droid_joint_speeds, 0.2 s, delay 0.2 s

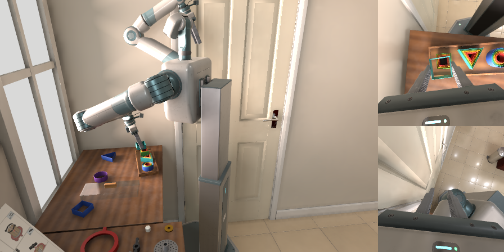R joints 114 -14 12 126 15 97 -16, 108 -315 735, -32 -26 -91, -63 77 0, 41. L joints 67 12 -98 100 -103 70 -49, 434 -89 90, -21 -21 -96, -68 73 -1, 60. Torso joints 917. Base. Camera -437 1117 807, 36 -85 -38, -92 -39 -2

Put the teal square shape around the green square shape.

[0.00, 0.00, 0.00, 0.00, 0.00, 0.00, 0.00, 0.68, 0.00, 0.00, -0.01, 0.01, -0.01, 0.00, -0.01, 0.55, 0.000, 0.000, 0.000, 0.00]
